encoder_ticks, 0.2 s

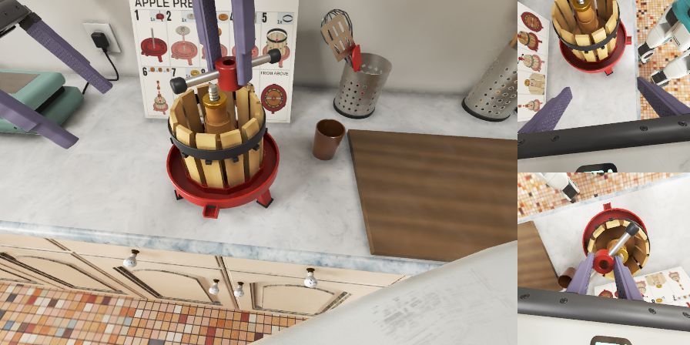R joints 118 21 -89 79 115 -106 -72, 463 -92 277, -1 -1 -100, 73 69 -1, 38. L joints 102 33 -86 65 -56 95 -69, 530 130 218, -15 -48 -86, -96 29 0, 128. Torso joints 383. Base. Head -19 51. Camera 142 -25 448, 60 -21 -78, -33 -95 0
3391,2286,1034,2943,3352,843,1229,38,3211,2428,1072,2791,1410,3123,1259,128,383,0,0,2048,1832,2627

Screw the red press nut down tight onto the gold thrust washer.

3382,2230,1026,2854,3330,848,1175,0,3211,2429,1072,2792,1411,3124,1260,128,382,0,0,2048,1830,2627
